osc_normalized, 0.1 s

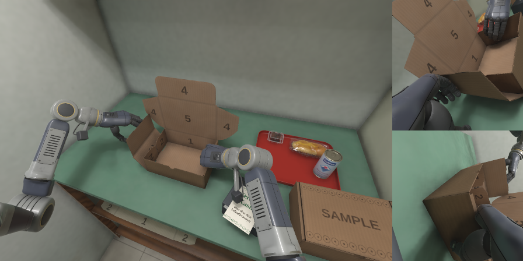R 578 17 852, 51 20 -84, -32 95 4, 1, tips 14 40 123, 20 57 124, 4 55 126, -12 55 122, -27 55 109. L 507 329 915, 22 -10 -97, -79 57 -23, 54, tips 15 -13 124, 21 -81 126, 4 -81 125, -13 -82 122, -28 -84 109. Base. Camera 216 -168 1411, 60 41 -69, 51 -86 -6

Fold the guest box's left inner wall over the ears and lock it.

[0.000, 0.000, 0.000, 0.000, 0.000, 0.000, 1.00, 0.000, 0.000, 0.000, 0.000, 0.000, 0.000, 0.000, 0.000, 0.000, 0.000, 0.000, 0.000, 0.000, 0.000, 0.000, 0.028, -0.050, 0.017, -0.008, -0.076, -0.141, -0.13, 0.000, 0.000, 0.000, 0.000, 0.000, 0.000, 0.000, 0.000, 0.000, 0.000, 0.000, 0.000, 0.000, 0.000, 0.000, 0.000, 0.000, 0.000]
